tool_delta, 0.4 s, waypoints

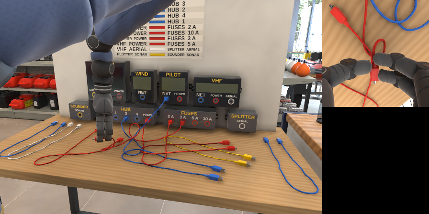R -218 356 808, -7 100 -2, 34 0 -94, 5, tips 0 -17 159, 15 6 161, -15 15 160. Base. Camera 413, 0 28 96, 100 0 0

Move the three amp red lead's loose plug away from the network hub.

R489518504495498420495t500525483i500480487m500479489 B500500500
